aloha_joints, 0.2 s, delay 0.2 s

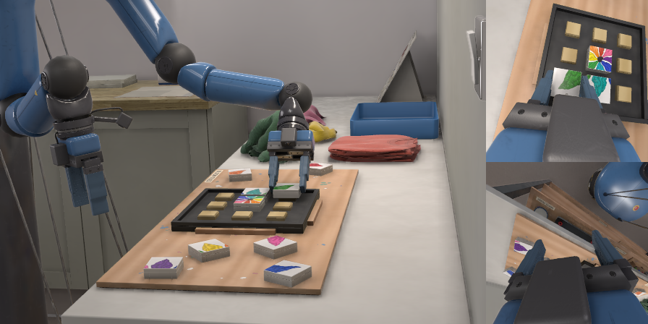R joints 46 -13 127 4 -110 93, 282 -402 107, 10 0 -99, -67 74 -7, 94. L joints -15 29 53 44 -74 -85, 581 -72 56, 0 -70 -72, -100 0 0, 53. Torso joints 751. Base. Camera 842 -1639 459, -21 95 -22, 98 21 -5
[-0.258, 0.508, 0.928, 0.776, -1.295, -1.484, 0.56, 0.805, -0.232, 2.224, 0.077, -1.916, 1.628, 1.00, 0.751, 0.000, 0.000, 0.000]

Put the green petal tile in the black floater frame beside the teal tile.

[-0.259, 0.520, 0.872, 0.780, -1.264, -1.513, 0.47, 0.805, -0.232, 2.224, 0.077, -1.916, 1.628, 1.00, 0.751, 0.000, 0.000, 0.000]
